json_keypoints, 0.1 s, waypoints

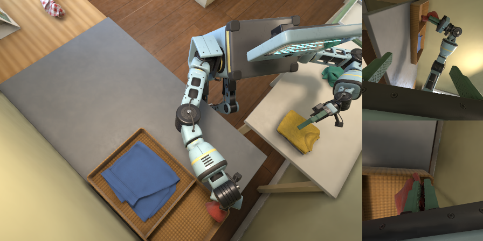R 707 -307 150, 19 27 -94, 53 78 33, 9. L 471 150 220, 30 -93 -21, 0 -22 97, 110. Base. Camera 616 -608 1041, -30 21 -93, 23 96 14
{"right": {"points": [684.2, -340.0, 263.7, 699.2, -318.3, 145.7, 714.3, -296.0, 155.2]}, "left": {"points": [435.2, 262.2, 245.7, 470.5, 135.9, 283.4, 470.8, 165.0, 156.8]}, "base": [0.0, 0.0, 0.000]}

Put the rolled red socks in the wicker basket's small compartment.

{"right": {"points": [690.4, -373.0, 253.9, 717.0, -346.1, 139.4, 733.8, -331.4, 149.3]}, "left": {"points": [435.8, 262.1, 245.5, 470.3, 135.6, 283.4, 471.5, 164.7, 156.8]}, "base": [-0.1, 0.0, 0.000]}
